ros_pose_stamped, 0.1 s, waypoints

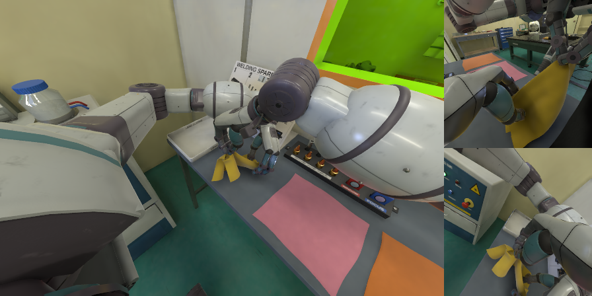R 453 287 154, 1 0 -100, 0 100 0, 0, tips 22 55 150, 30 67 153, 6 66 154. L 550 244 33, -46 7 -88, 35 93 -11, 30, tips 22 -33 153, 30 -84 154, 6 -81 154. Base. Head 48 45. Camera 218 60 488, 47 53 -71, 74 -67 0
right_pose: {position: {x: 0.4532, y: 0.2874, z: 0.1542}, orientation: {x: -0.002, y: 1.000, z: 0.001, w: 0.003}}
right_gripper: {position: 0.0000}
right_thumb: {thumb_x: 0.0216, thumb_y: 0.0548, thumb_z: 0.1503}
right_index: {index_x: 0.0303, index_y: 0.0668, index_z: 0.1526}
right_middle: {middle_x: 0.0062, middle_y: 0.0664, middle_z: 0.1537}
left_pose: {position: {x: 0.5501, y: 0.2435, z: 0.0325}, orientation: {x: -0.187, y: -0.952, z: 0.013, w: 0.241}}
left_gripper: {position: 0.0296}
left_thumb: {thumb_x: 0.0216, thumb_y: -0.0326, thumb_z: 0.1534}
left_index: {index_x: 0.0300, index_y: -0.0839, index_z: 0.1543}
left_middle: {middle_x: 0.0061, middle_y: -0.0812, middle_z: 0.1545}
base: {forward: 0.0000, left: 0.0000, turn_left: 0.000}
head: {pan: 0.837, tilt: 0.785}

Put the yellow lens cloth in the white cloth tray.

right_pose: {position: {x: 0.4531, y: 0.2873, z: 0.1541}, orientation: {x: -0.002, y: 1.000, z: -0.005, w: 0.004}}
right_thumb: {thumb_x: 0.0239, thumb_y: 0.0680, thumb_z: 0.1450}
right_index: {index_x: 0.0290, index_y: 0.0579, index_z: 0.1495}
right_middle: {middle_x: 0.0067, middle_y: 0.0600, middle_z: 0.1505}
left_pose: {position: {x: 0.5506, y: 0.2433, z: 0.0335}, orientation: {x: -0.184, y: -0.954, z: 0.014, w: 0.237}}
left_gripper: {position: 0.0221}
left_thumb: {thumb_x: 0.0216, thumb_y: -0.0366, thumb_z: 0.1534}
left_index: {index_x: 0.0300, index_y: -0.0799, index_z: 0.1543}
left_middle: {middle_x: 0.0061, middle_y: -0.0762, middle_z: 0.1544}
base: {forward: -0.0005, left: 0.0000, turn_left: 0.000}
head: {pan: 0.831, tilt: 0.785}
